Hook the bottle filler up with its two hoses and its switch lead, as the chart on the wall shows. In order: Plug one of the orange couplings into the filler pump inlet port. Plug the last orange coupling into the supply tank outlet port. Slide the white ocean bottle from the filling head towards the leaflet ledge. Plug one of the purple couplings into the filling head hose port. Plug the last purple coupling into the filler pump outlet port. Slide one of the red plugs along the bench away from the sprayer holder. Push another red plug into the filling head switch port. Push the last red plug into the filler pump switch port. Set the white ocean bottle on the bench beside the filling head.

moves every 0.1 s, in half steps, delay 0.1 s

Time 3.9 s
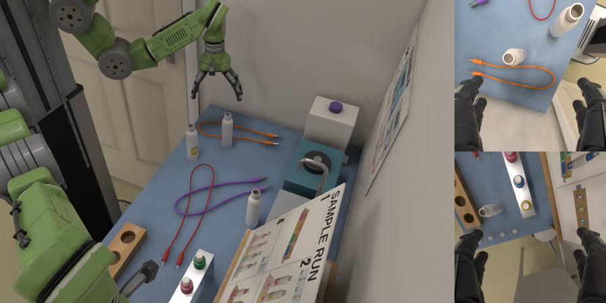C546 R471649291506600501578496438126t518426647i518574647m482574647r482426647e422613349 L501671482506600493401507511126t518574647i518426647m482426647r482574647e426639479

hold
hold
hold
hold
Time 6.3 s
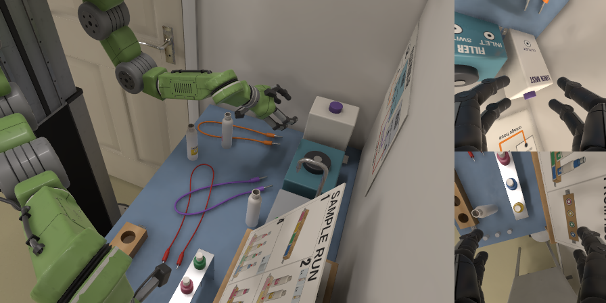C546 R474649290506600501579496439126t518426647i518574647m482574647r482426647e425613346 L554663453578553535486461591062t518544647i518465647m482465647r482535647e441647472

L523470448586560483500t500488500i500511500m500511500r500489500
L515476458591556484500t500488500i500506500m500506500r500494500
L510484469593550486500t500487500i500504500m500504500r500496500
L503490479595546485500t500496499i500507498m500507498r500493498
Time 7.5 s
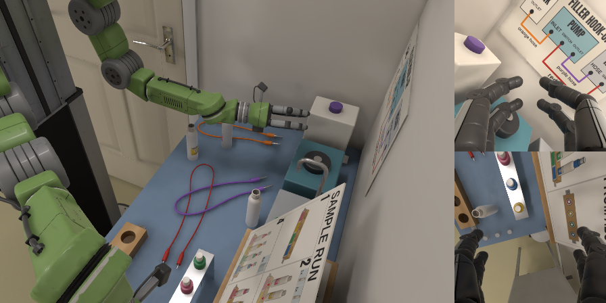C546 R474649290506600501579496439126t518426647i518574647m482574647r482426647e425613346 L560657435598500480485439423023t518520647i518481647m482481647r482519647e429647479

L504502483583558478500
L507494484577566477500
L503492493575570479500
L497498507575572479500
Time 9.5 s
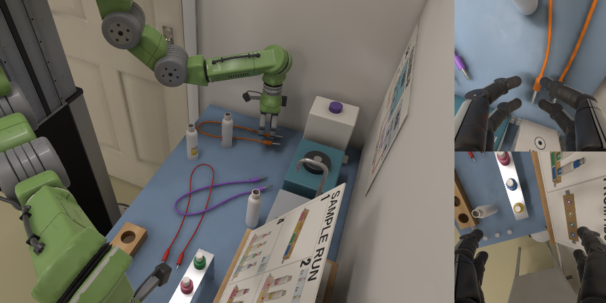C546 R474648290506600501579496439126t518426647i518574647m482574647r482426647e425613346 L543700472499600491517509598024t518520647i518480647m482480647r482520647e467643477

L492532512511518502500
L495524505504510499500
hold
hold
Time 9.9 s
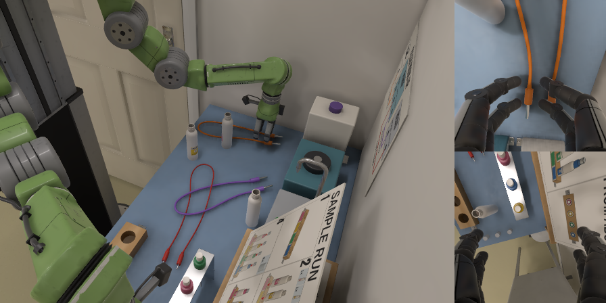C546 R474649290506600501579496439126t518426647i518574647m482574647r482426647e425613346 L542707475496600501533501594024t518520647i518480647m482480647r482520647e466644477

L498498500
hold
hold
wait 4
L498512500498504492500
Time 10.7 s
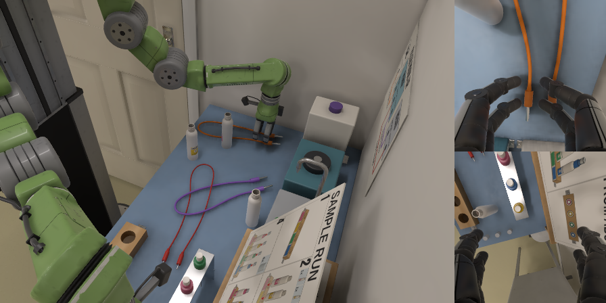C546 R474648290506600501579496439126t518426647i518574647m482574647r482426647e425613346 L541707475496600501533500594024t518520647i518480647m482480647r482520647e466644477

L496524501497508484500
L494528501495508489500
L496522501
L500516500500500498500
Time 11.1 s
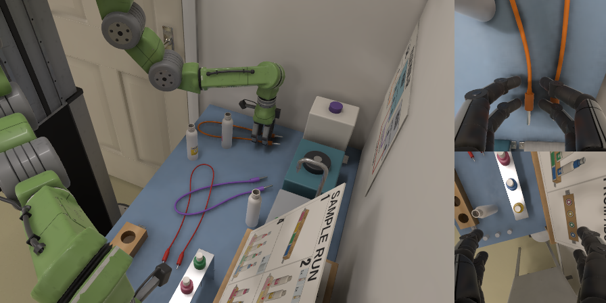C546 R474648290506600501579496439126t518426647i518574647m482574647r482426647e425613346 L541711475503600499537500593024t518520647i518480647m482480647r482520647e462646477

L500510500
L498504500
hold
Lt500497500i500503500m500503500r500497500
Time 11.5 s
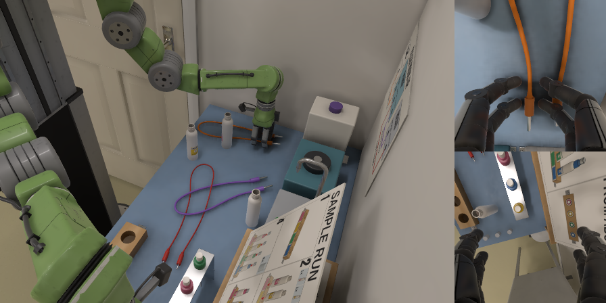C546 R474649290506600501579496439126t518426647i518574647m482574647r482426647e425613346 L541713475503600499537500593024t518520647i518480647m482480647r482520647e462647477

Lt500495500i500505500m500506500r500495500
Lt500495500i500505500r500494500
Lt500495500i500505500m500506500r500494500
Lt500495500i500505500m500506500r500494500
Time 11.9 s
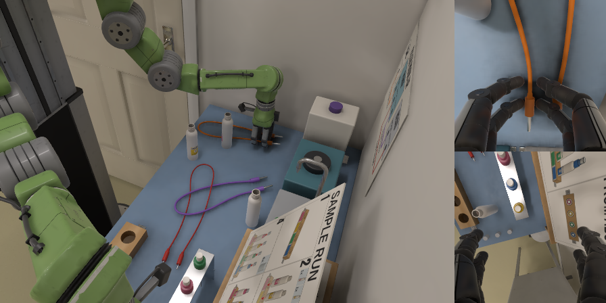C546 R474648290506600501579496439126t518426647i518574647m482574647r482426647e425613346 L541713475504600499537500593015t518515647i518484647m482485647r482516647e462647477

Lt500495500i500505500m500503500r500494500
Lt500495500i500505500m500500499r500499499
Lt500495500i500505500r500500499
Lt500495500i500505500m500501499
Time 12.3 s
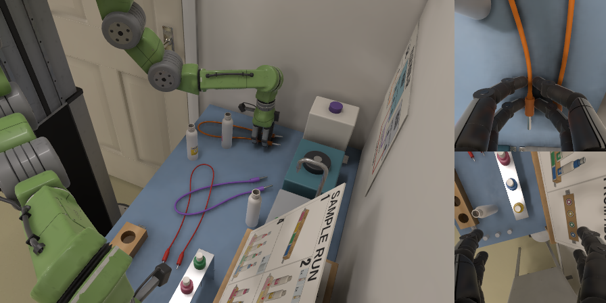C546 R474649290506600501579496439126t518426647i518574647m482574647r482426647e425613346 L541713475504600499537500593004t518509647i518489647m482485647r482514647e462647477

Lt500495500i500506500
Lt500494499i500507499
Lt500492499i500508499m500501500
Lt500490495i500514494m500511496r500488496
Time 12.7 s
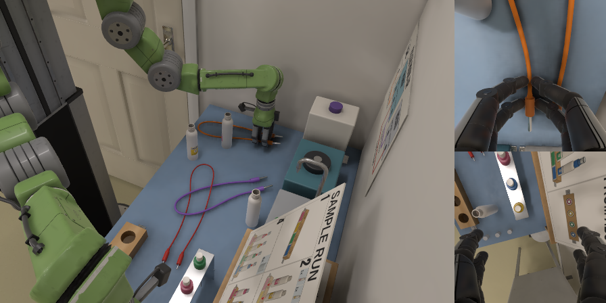C546 R474649290506600501579496439126t518426647i518574647m482574647r482426647e425613346 L541713475504600499537500593002t518508648i518490648m482485647r482515647e462647477

Lt500477487i500532481m500530485r500470485
Lt500466477i500546465m500543471r500457471
Lt500463474i500548461m500546467r500455467
Lt500464474m500545467
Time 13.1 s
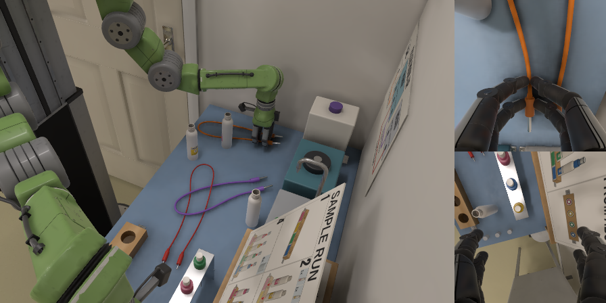C546 R474649290506600501579496439126t518426647i518574647m482574647r482426647e425613346 L541713475503600499537500593000t518507648i518491648m482488646r482512646e462647477

hold
hold
L500480498
L505460493500502502500
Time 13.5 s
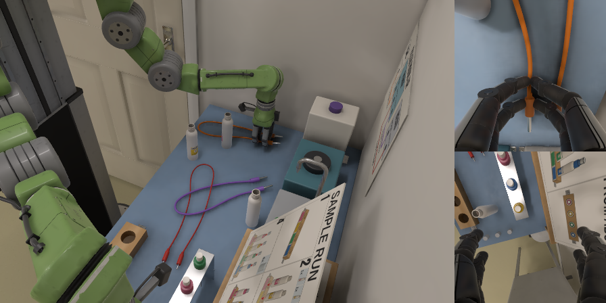C546 R474648290506600501579496439126t518426647i518574647m482574647r482426647e425613346 L541713475503600499537500593000t518506648i518493647m482488646r482511646e462647477

L520448477499502506500
L533454464500504510500
L548466457503504514500
L549480452505504515500
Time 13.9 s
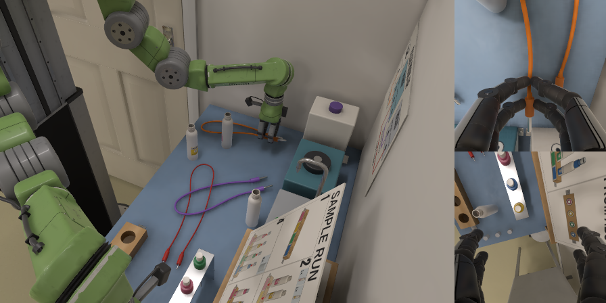C546 R474648290506600501579496439126t518426647i518574647m482574647r482426647e425613346 L546704469499600499539501592000t518506648i518493647m482488646r482511646e468643475

L520482453504502518500
L488480456498502521500
L471484463494504520500
L475492471496506517500
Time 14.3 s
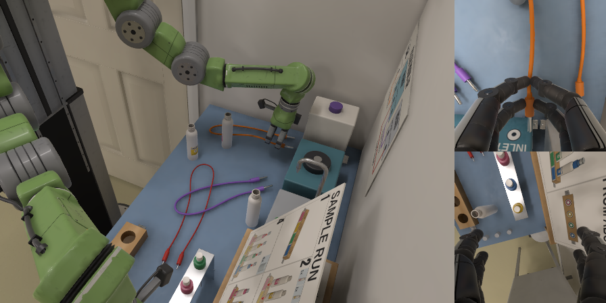C546 R474649290506600501579496439126t518426647i518574647m482574647r482426647e425613346 L549701460485599501541505591000t518506648i518493647m482488646r482511646e481636471

L485504479497504513500
L499510484498502509500
L502508491
L502502498
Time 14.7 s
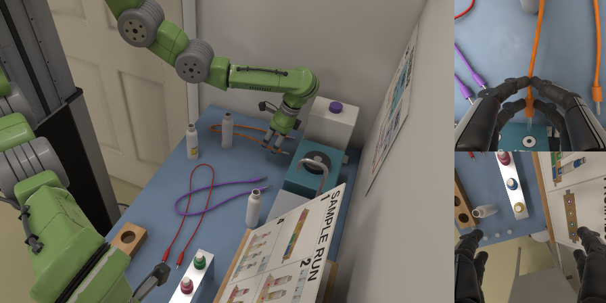C546 R474648290506600501579496439126t518426647i518574647m482574647r482426647e425613346 L546701455477597500543510590000t518506648i518493647m482488646r482511646e484633469

hold
hold
hold
hold
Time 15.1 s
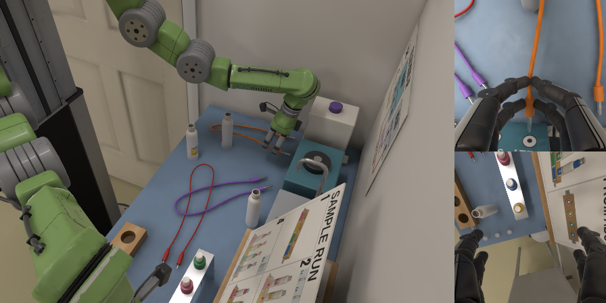C546 R474648290506600501579496439126t518426647i518574647m482574647r482426647e425613346 L546702455477597500543510590000t518506648i518493647m482488646r482511646e485633468

hold
L498500500
hold
hold
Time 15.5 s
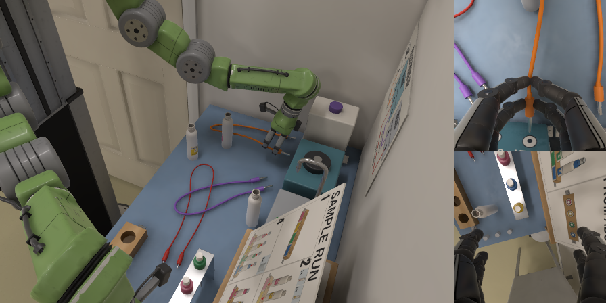C546 R474649290506600501579496439126t518426647i518574647m482574647r482426647e425613346 L546702455477597500543510590000t518506648i518493647m482488646r482511646e485633468

hold
L498498500i500546463
L502498500500500502500
L506500499
L508498498
L507500496
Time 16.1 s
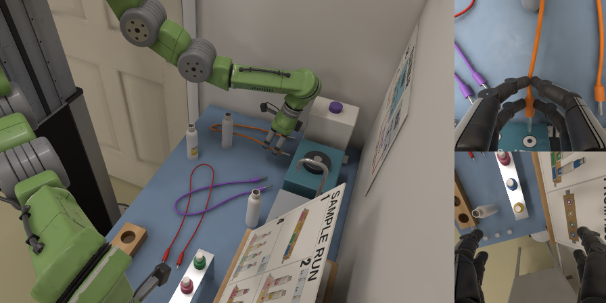C546 R474648290506600501579496439126t518426647i518574647m482574647r482426647e425613346 L547702455476597500542511590000t518506648i518493647m482488646r482511646e486632468

L507498496
L505498497
L506498499
L508498498
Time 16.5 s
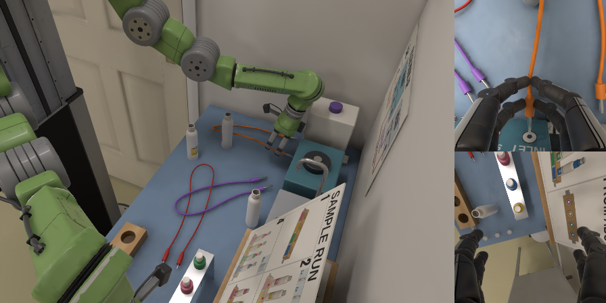C546 R474649290506600501579496439126t518426647i518574647m482574647r482426647e425613346 L549702454476597500543511590000t518507648i518493647m482488646r482511646e488630468

L507500496
L505498497
L505498497
L505498497
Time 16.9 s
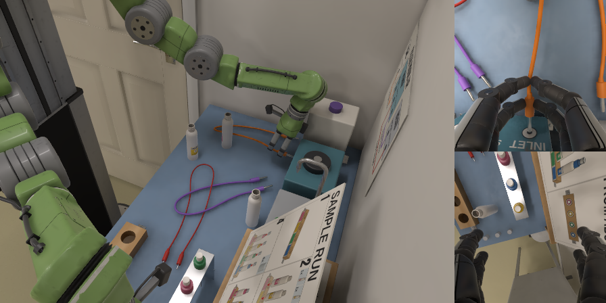C546 R474649290506600501579496439126t518426647i518574647m482574647r482426647e425613346 L551702453476597500543511590000t518507648i518493647m482488646r482511646e491628467

L507498496
L506498499497500497500
L504500499494500489500
L502502500492498483500
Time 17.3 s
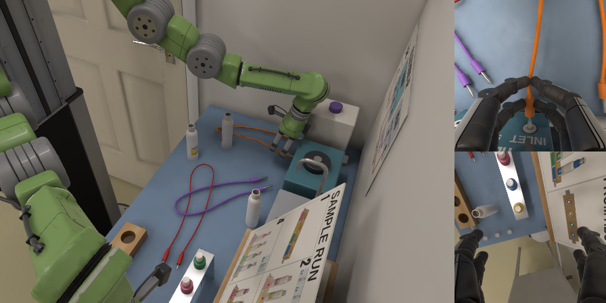C546 R474648290506600501579496439126t518426647i518574647m482574647r482426647e425613346 L553702452476597499543511590000t518507648i518493647m482488646r482511646e492627467

L502500500491498479500
L504498499491498479500
L505498497489498480500
L509498496492498483500
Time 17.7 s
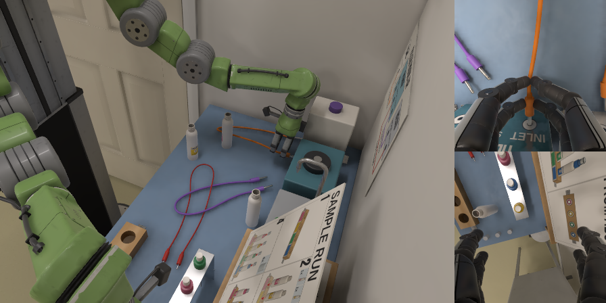C546 R473648290506600501579496439126t518426647i518574647m482574647r482426647e425613346 L553703452489599494543511590000t518507648i518493647m482488646r482511646e484634469

L513496495495498489500
L515494495
hold
L500500500500500500500
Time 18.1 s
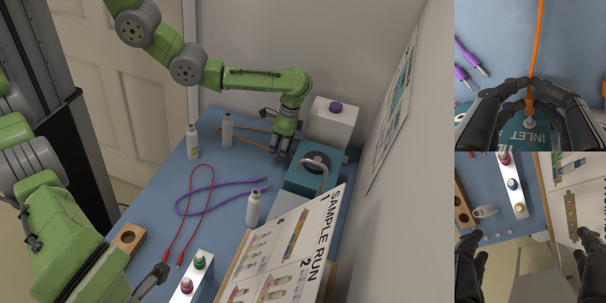C546 R473648290506600501579496439126t518426647i518574647m482574647r482426647e425613346 L553704452495599491543511590000t518507648i518493647m482488646r482511646e480637470

hold
hold
hold
hold
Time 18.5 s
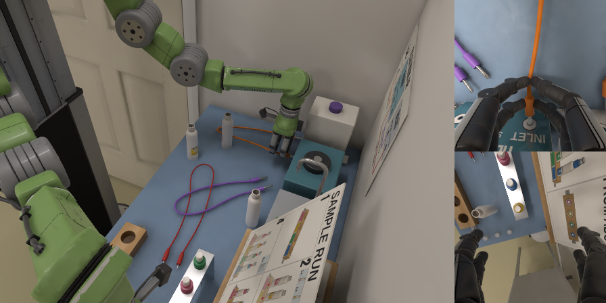C546 R474649290506600501579496439126t518426647i518574647m482574647r482426647e425613346 L553704452494599491543511589000t518507648i518493647m482488646r482511646e480637470

hold
L504500499
L506500499497500497500
L507500496497498495500
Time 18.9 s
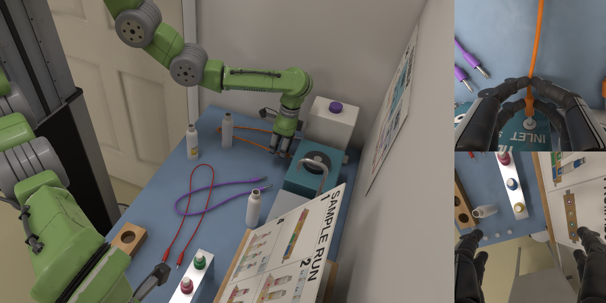C546 R473648290506600501579496439126t518426647i518574647m482574647r482426647e425613346 L553704452494599491543511589000t518507648i518493647m482488646r482511646e480637470

L511500495496498493500
L515500495
L517500494497500495500
L521500491497498495500
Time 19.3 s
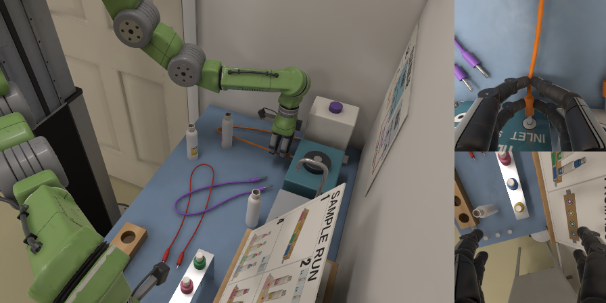C546 R473648290506600501579496439126t518426647i518574647m482574647r482426647e425613346 L553704452497599490543511589000t519507648i518493647m482487646r482511646e479637470

L502502500500500500500
L502500500500500500500
hold
hold
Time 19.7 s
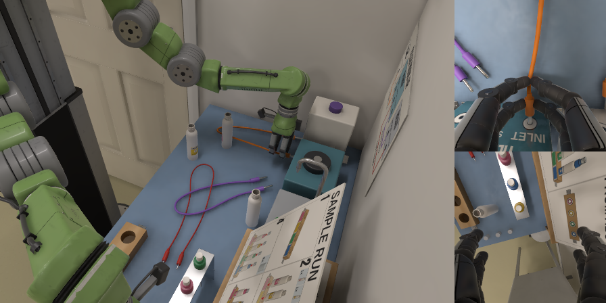C546 R473648290506600501579496439126t518426647i518574647m482574647r482426647e425613346 L553704452497599490544511589000t519507648i518493647m482488646r482511646e479638470

L504500499
hold
L504500499
L505496497503500503500
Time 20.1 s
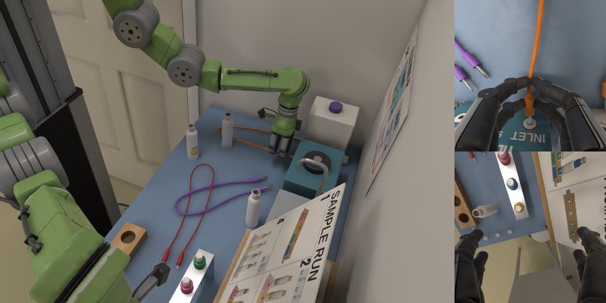C546 R473648290506600501579496439126t518426647i518574647m482574647r482426647e425613346 L553704452497599489544511589000t519507648i518493647m482488646r482511646e479638470

L507494496504500509500
L509492496504500507500
L513492495501500504500
L515494493
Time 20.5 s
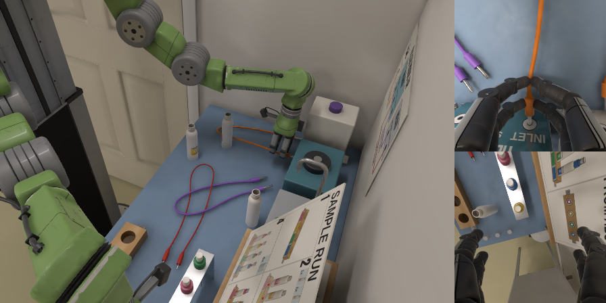C546 R474648290506600501579496439126t518426647i518574647m482574647r482426647e425613346 L553704452492599492543511590000t519507648i518493647m482488646r482511646e482635469

L519494492
L521494491
L523494491
hold
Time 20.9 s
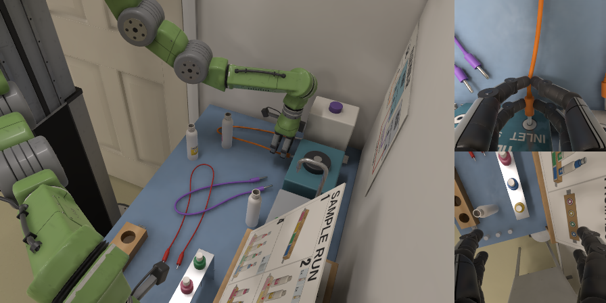C546 R473648290506600501579496439126t518426647i518574647m482574647r482426647e425613346 L553704452490599493543511589000t519507648i518493647m482487646r482511646e484634469

L502502500500500500500
hold
hold
hold
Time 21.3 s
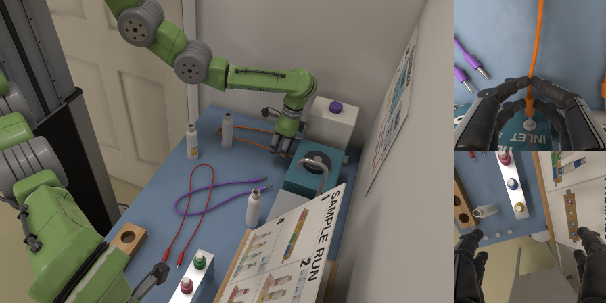C546 R473648290506600501579496439126t518426647i518574647m482574647r482426647e425613346 L553704452490599493544511589000t519507648i518493647m482487646r482511646e484634469

hold
hold
L502500500500500502500
L498498500501500504500
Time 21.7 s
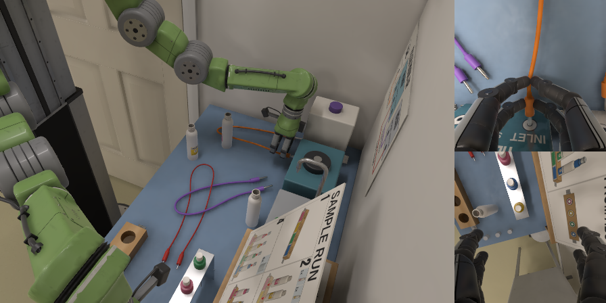C546 R473648290506600501579496439126t518426647i518574647m482574647r482426647e425613346 L553704452490599493544511589000t519507648i518493647m482488646r482511646e484634469

L498498500503500505500
L498496500504500507500
hold
L498496500
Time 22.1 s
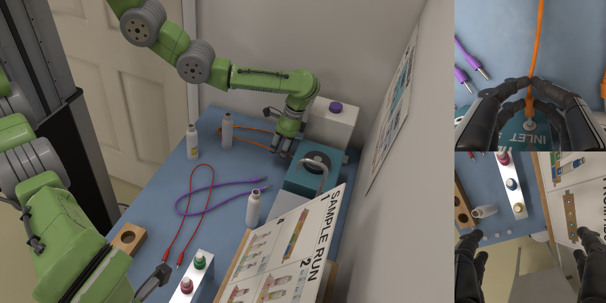C546 R474649290506600501579496439126t518426647i518574647m482574647r482426647e425613346 L553703452486599495543511589000t519507648i518493647m482488646r482511646e486633468

hold
hold
hold
L500498500
L504496499
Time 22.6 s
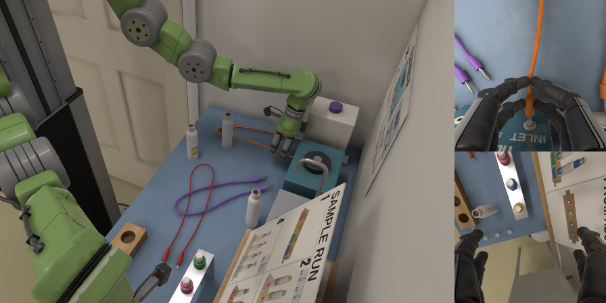C546 R474648290506600501579496439126t518426647i518574647m482574647r482426647e425613346 L553703452485599495543511590000t519507648i518493647m482488646r482511646e486632468

L507496496
L509494496500500498500
L513494495
L515494493497500497500
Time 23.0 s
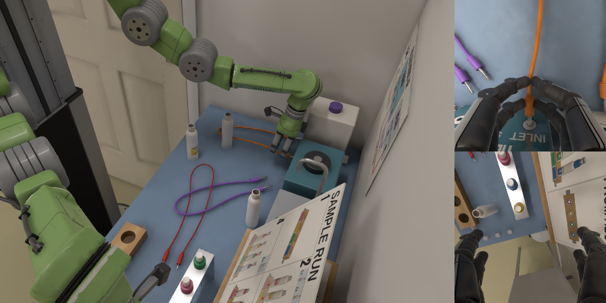C546 R473648290506600501579496439126t518426647i518574647m482574647r482426647e425613346 L553703452485599495543511589000t519507648i518493647m482488646r482511646e487631468

hold
L505496497
hold
hold
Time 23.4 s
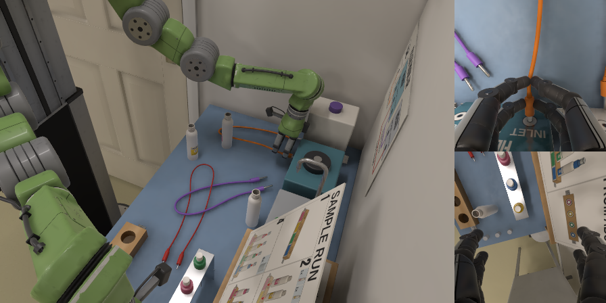C546 R474648290506600501579496439126t518426647i518574647m482574647r482426647e425613346 L555703451486599495544511589000t519507648i518493647m482488646r482511646e488631468

hold
L504496499
L502496500t500465475i500545464m500544468r500457468
Lt500474483i500535475m500535478r500466478
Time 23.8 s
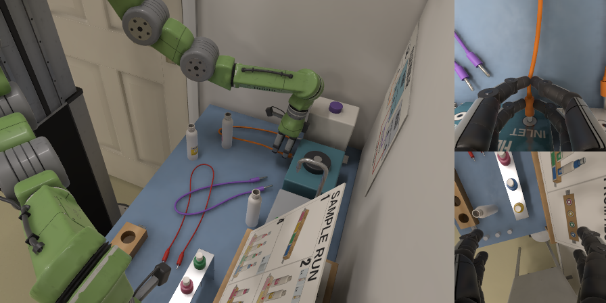C546 R474648290506600501579496439126t518426647i518574647m482574647r482426647e425613346 L555703451486599495544511589000t519507648i518493647m482488646r482511646e488631468

Lt500493494i500512492m500515493r500487493
Lt500508498i500493499m500498500r500503500
Lt500509499i500490500m500496500r500506500
Lt500509499i500488501m500495500
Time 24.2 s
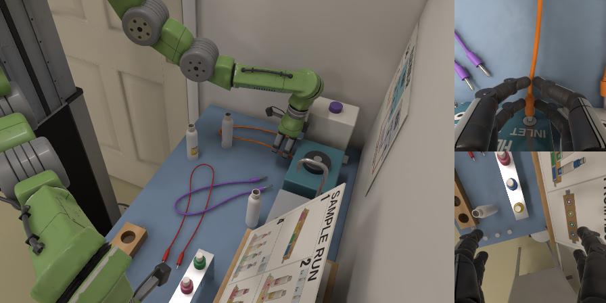C546 R474648290506600501579496439126t518426647i518574647m482574647r482426647e425613346 L555703451486599495544511589004t519511646i518491645m482486646r482514646e488631468

Lt500505500r500504500
Lt500501500i500498500m500499500r500501500
hold
L493498504
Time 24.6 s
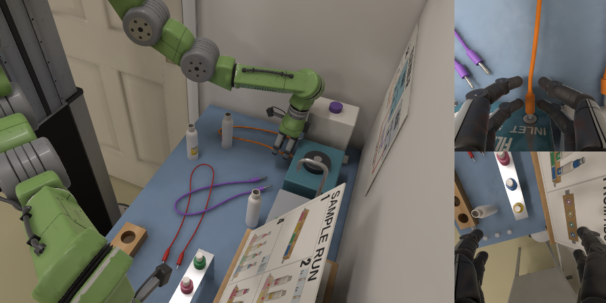C546 R474649290506600501579496439126t518426647i518574647m482574647r482426647e425613346 L555703451486599494544511589020t519518646i518482646m482483646r482518646e488631468

L489498505
L485498505
L485498505
L487498507
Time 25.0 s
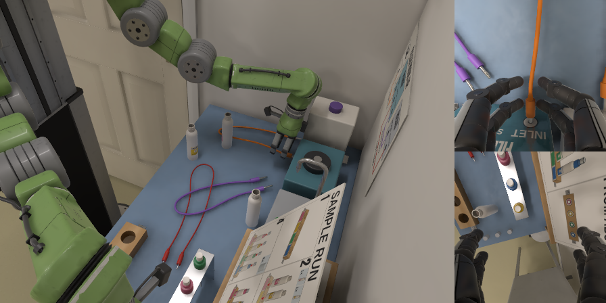C546 R474648290506600501579496439126t518426647i518574647m482574647r482426647e425613346 L553702452487599494544511589019t519517646i518483646m482483646r482517646e486632468

L487500507
L489500506
L491500504
hold
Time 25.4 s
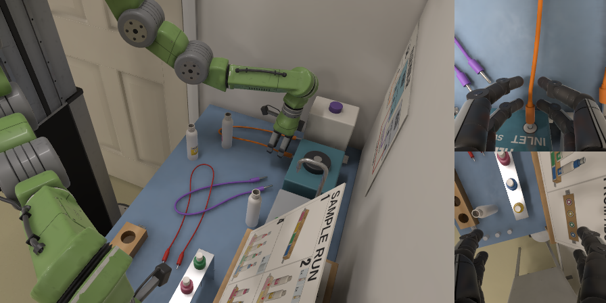C546 R474649290506600501579496439126t518426647i518574647m482574647r482426647e425613346 L551703453487599494544511589019t519517646i518483646m482483646r482517646e483634469

hold
Lm500501500r500499500
Lt500496500i500504500m500504500r500496500
Lm500504500
Lt500496500m500505500r500496500
Lt500496500i500504500m500505500r500496500
